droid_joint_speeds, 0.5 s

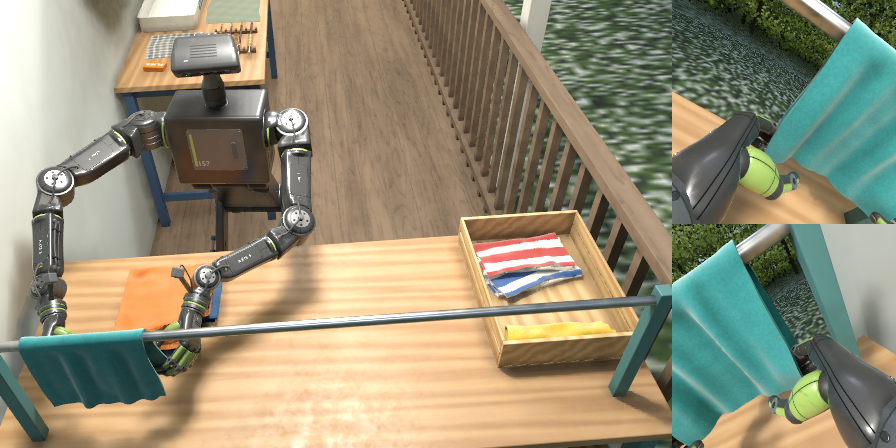R joints 91 37 -118 55 41 10 138, 755 -224 979, 41 83 -39, 90 -44 2, 34, tips 15 22 124, 21 71 125, 4 71 125, -12 72 121, -28 74 109. L joints 67 8 -69 61 5 -40 136, 739 -51 973, 54 -74 -39, -81 -59 0, 35, tips 15 -22 124, 21 -71 125, 4 -72 126, -13 -71 121, -28 -74 109. Torso joints 392. Base. Camera 1561 425 2119, -75 -5 -66, -3 100 -3

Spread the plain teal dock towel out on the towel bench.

[0.01, -0.02, -0.03, -0.03, 0.00, 0.02, 0.03, 0.79, 0.001, 0.016, -0.002, 0.000, -0.016, 0.002, 0.000, -0.017, 0.000, 0.000, -0.016, 0.000, -0.001, -0.017, 0.000, 0.01, -0.01, 0.00, -0.02, 0.01, 0.02, -0.01, 0.79, 0.000, -0.017, 0.000, 0.000, 0.014, 0.000, 0.000, 0.020, 0.000, 0.000, 0.014, 0.000, -0.001, 0.018, 0.000, 0.000, 0.000, 0.000, 0.000]
